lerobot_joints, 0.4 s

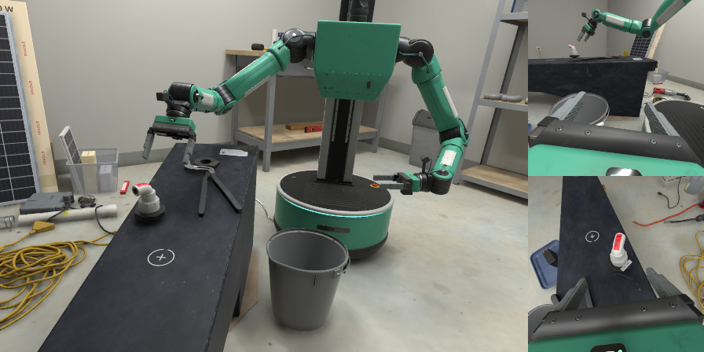R joints 36 43 -18 73 -135 62 1, 759 -532 584, 63 -2 -78, -1 -100 2, 110. L joints -4 35 -25 95 -58 61 -108, 414 131 466, 8 -99 -8, -99 -7 -10, 110. Torso joints 357. Camera 1643 -118 874, -93 -14 -33, -16 98 6
{"right_j1.pos": 36.2, "right_j2.pos": 43.1, "right_j3.pos": -18.3, "right_j4.pos": 72.7, "right_j5.pos": -135.4, "right_j6.pos": 62.2, "right_j7.pos": 1.0, "right_grip.pos": 100, "left_j1.pos": -3.9, "left_j2.pos": 34.9, "left_j3.pos": -24.7, "left_j4.pos": 95.1, "left_j5.pos": -57.9, "left_j6.pos": 61.3, "left_j7.pos": -108.1, "left_grip.pos": 100, "t1.pos": 357.4}

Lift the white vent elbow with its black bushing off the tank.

{"right_j1.pos": 38.7, "right_j2.pos": 40.0, "right_j3.pos": -19.7, "right_j4.pos": 64.5, "right_j5.pos": -136.1, "right_j6.pos": 56.7, "right_j7.pos": -2.8, "right_grip.pos": 69, "left_j1.pos": -3.9, "left_j2.pos": 34.9, "left_j3.pos": -24.7, "left_j4.pos": 95.1, "left_j5.pos": -57.9, "left_j6.pos": 61.3, "left_j7.pos": -108.1, "left_grip.pos": 100, "t1.pos": 357.3}
